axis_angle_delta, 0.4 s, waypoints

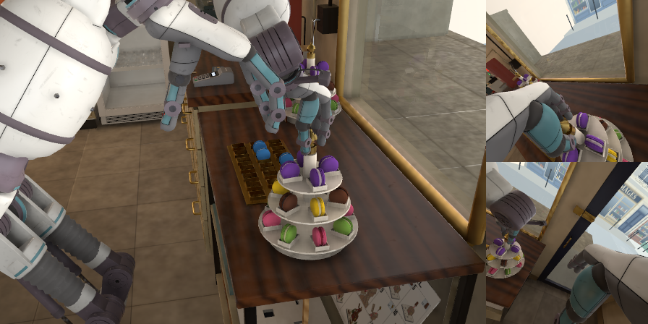R 503 -547 1303, -1 0 -100, 100 1 -1, 119, tips 21 -14 152, 30 130 154, 6 130 155. L 682 -243 1110, 1 -1 -100, -56 -83 0, 32, tips 22 -32 153, 33 -84 154, 9 -84 154. Base. Camera 532 -1166 1563, 0 88 -47, 100 -2 -4

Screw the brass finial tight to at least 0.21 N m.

right position: 0.0 0.0 0.0; rotation: 0.99 0.08 0.08 0.1; thumb: 0.0 0.0 0.0; index: 0.0 0.0 0.0; middle: 0.0 0.0 0.0
left position: 0.0 0.1 -0.2; rotation: 0.02 0.02 1.00 35.5; gripper: 3.2; thumb: 0.0 0.0 0.0; index: 0.0 0.0 0.0
base: 0.0 0.0 0.0
